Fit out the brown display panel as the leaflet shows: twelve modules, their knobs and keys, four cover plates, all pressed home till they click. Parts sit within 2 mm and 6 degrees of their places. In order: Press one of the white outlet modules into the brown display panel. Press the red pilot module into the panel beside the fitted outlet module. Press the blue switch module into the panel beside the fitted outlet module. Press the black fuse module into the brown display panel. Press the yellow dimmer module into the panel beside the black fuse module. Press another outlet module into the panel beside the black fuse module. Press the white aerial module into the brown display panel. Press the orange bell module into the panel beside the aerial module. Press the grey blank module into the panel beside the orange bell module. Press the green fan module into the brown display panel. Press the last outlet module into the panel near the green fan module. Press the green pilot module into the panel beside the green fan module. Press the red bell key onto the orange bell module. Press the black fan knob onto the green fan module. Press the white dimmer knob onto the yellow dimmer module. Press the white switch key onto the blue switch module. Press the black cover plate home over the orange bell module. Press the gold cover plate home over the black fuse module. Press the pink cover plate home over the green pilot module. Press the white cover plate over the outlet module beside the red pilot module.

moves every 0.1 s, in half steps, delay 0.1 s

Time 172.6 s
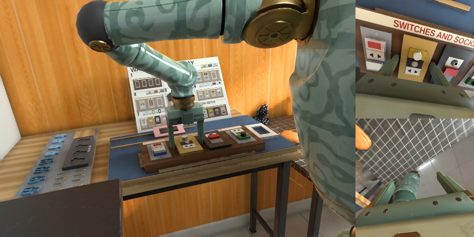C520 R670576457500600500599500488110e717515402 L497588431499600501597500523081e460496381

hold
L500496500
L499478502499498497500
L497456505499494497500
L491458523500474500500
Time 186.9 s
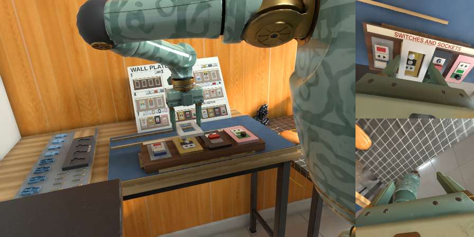C520 R670576457500600500599500488110e717515402 L495576437500600501598500522071e461495381

L397514457
L424516471
L455518482
L480518490
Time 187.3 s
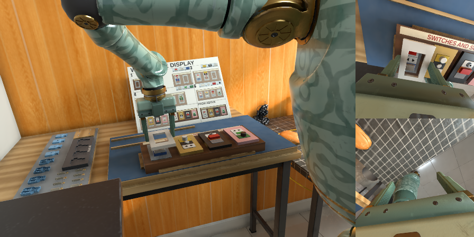C520 R670576457500600500599500488110e717515402 L475579429500600501597499523071e460485370

L497516498
L502512501
L500508500
L501504498
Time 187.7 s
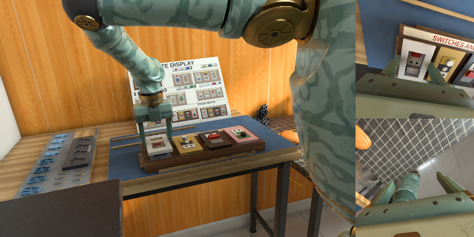C520 R670576457500600500599500488110e717515402 L474583428500600501597500523071e460486371

L501502498
hold
hold
L500500500500498500500
hold
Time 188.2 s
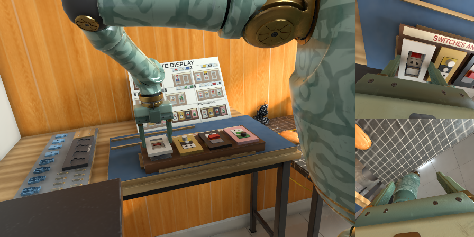C520 R670576457500600500599500488110e717515402 L474583428500600501597500523071e460486371

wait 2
L502502501
L502508501
L501512498
L501514498
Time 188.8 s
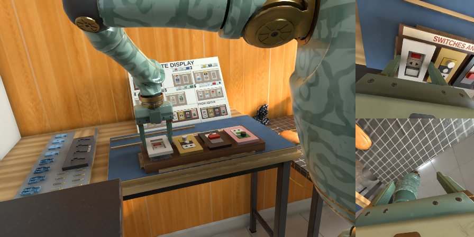C520 R670576457500600500599500488110e717515402 L474584429500600501597500524071e460487372

L500510500
L500506500
hold
hold
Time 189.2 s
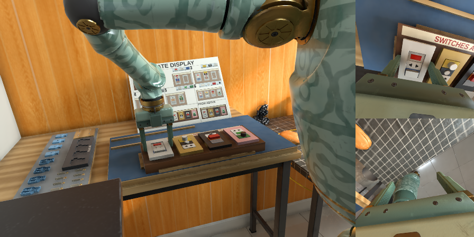C520 R670576457500600500599500488110e717515402 L474587428500600501597500524071e460488373

hold
L500498500
hold
L500502500
L500510500
L500518500
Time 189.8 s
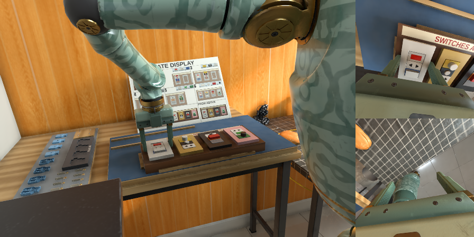C520 R670576457500600500599500488110e717515402 L474587428500600501597500524071e460488373

L500522500
L500526500
L502526501
L502520501
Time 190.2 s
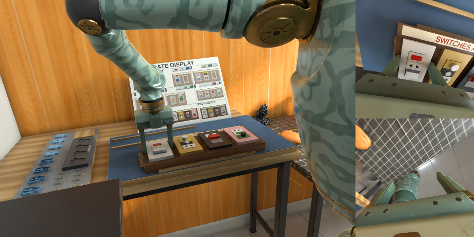C520 R671576457500600500599500488110e717515402 L474587428500600501597500524071e460488373

L500508500
L500502500
hold
hold
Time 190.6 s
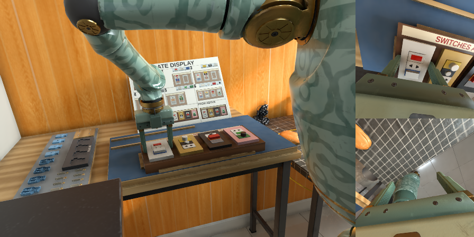C520 R670576457500600500599500488110e717515402 L474587428500600501597500524071e460488373

hold
hold
L500500500
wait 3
L500500500500500500510
hold
L502500501
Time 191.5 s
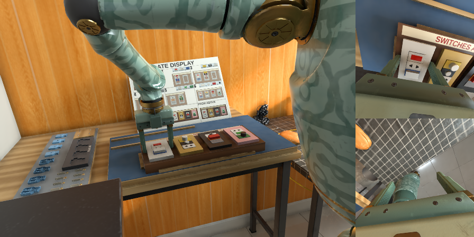C520 R670576457500600500599500488110e717515402 L474587428500600501597500524081e460488373

hold
hold
hold
L501486498
